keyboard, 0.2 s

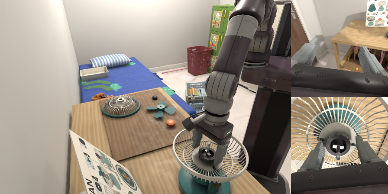R 168 419 400, -5 100 0, -57 -2 82, 72. L 702 383 363, -67 7 -74, -69 30 66, 94. Base. Camera 564, -3 48 88, 100 5 0

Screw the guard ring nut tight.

R> q1 l1
